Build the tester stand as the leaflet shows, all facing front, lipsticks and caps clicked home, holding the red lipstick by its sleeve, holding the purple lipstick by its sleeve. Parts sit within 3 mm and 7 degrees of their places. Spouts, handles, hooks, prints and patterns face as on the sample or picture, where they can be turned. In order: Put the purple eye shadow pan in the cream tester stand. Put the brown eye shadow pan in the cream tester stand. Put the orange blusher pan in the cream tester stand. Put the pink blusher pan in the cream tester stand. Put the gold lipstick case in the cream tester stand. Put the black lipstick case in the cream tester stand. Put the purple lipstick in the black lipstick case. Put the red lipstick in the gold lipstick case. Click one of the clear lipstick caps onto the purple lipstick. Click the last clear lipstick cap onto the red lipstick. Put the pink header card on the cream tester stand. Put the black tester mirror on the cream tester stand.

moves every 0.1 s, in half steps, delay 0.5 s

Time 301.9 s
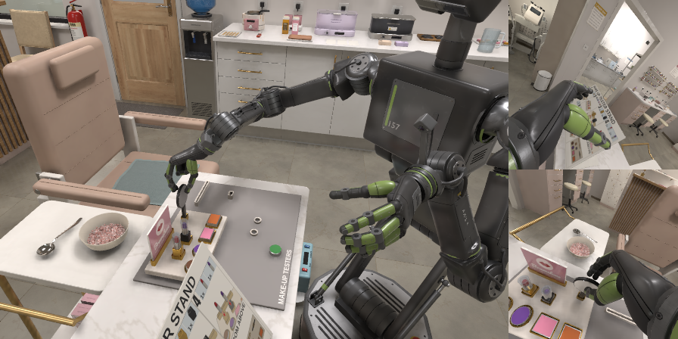C533 R452643444488594469402494521021t515528624i524564625m507565626r490541560l478540555e520609521 L539588354404529502508517598096t515512623i521394624m504394625r487393622l472396602e626644369

R503484500r500499501
R503470500r500499501
R503450500
R508438503t500495500i500505500m500505500
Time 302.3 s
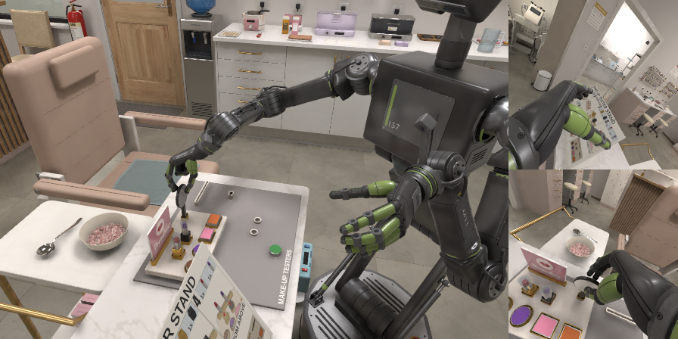C533 R452643444488594469402494521021t515529625i524565626m506565626r490541564l478540558e520609521 L539588354404529502508517598096t515512623i521394624m504394625r487393622l472396602e626644369

R531436512t500485500i500515500m500515500e495472518
R557442520t500486500
R572460526
R574480527
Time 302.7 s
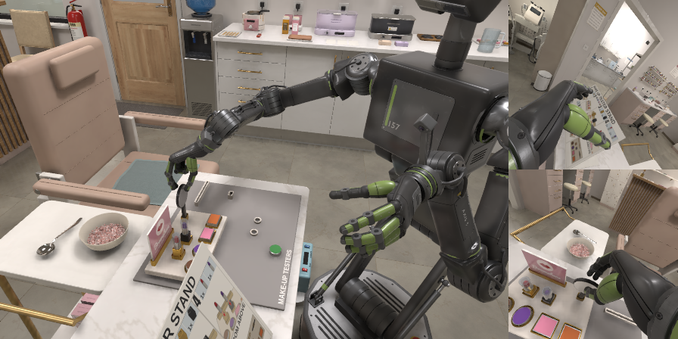C533 R453641444488594469402494521021t515529625i524565626m506565626r490540566l479539559e520608521 L539588354404529502508517598096t515512623i521394624m504394625r487393622l472396602e626644369

R558492521
R540496513
R521496505
hold
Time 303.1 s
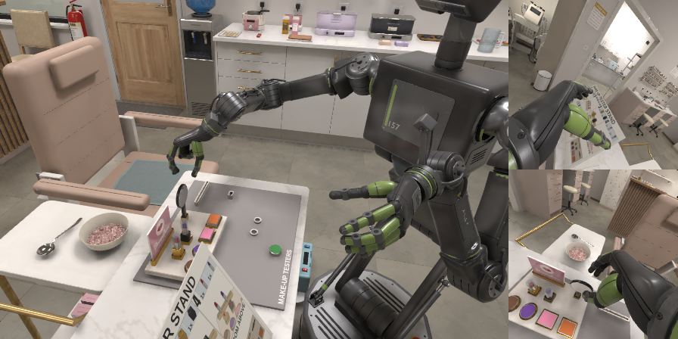C533 R458628446487594469402494521044t515518625i524577626m506577626r490540566l479540559e519603525 L539588354404529502508517598096t515512623i521394624m504394625r487393622l472396602e626644369

hold
hold
hold
hold
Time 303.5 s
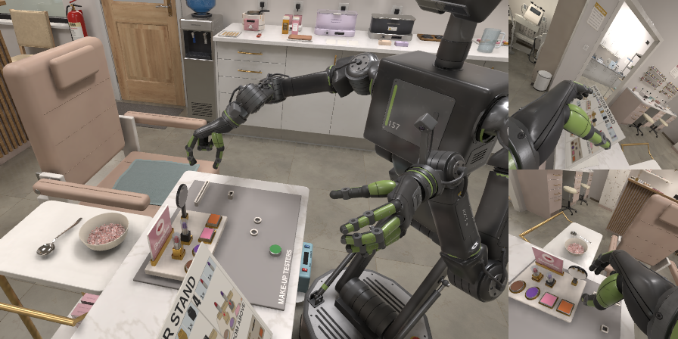C533 R470626451487594469402494521051t515514625i524580626m506579626r490540566l479540559e522602533 L539588354404529502508517598096t515512623i521394624m504394625r487393622l472396602e626644369

hold
hold
hold
hold
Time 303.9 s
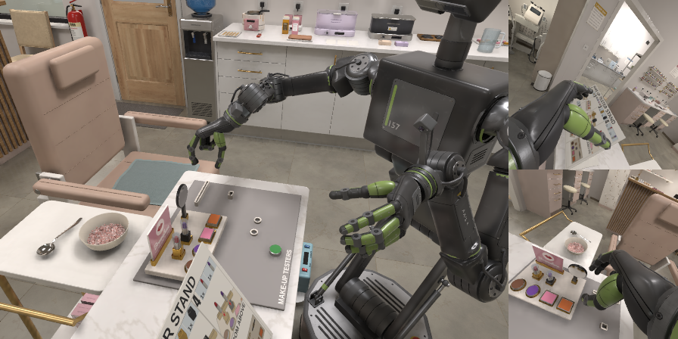C533 R471626451487594469402494521051t515514625i524580626m506579626r490540566l479540559e522602533 L539588354404530502508517598096t515512623i521394624m504394625r487393622l472396602e626644369

hold
hold
hold
hold
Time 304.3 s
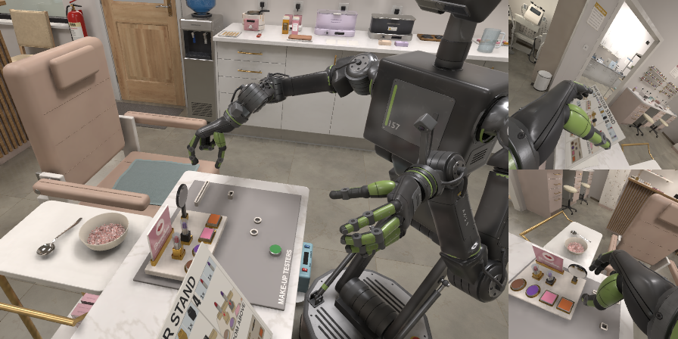C533 R471625451488594469402494521051t515514625i524580626m506579626r490540566l479540559e522602533 L539588354404529502508517598096t515512623i521394624m504394625r487393622l472396602e626644369

done
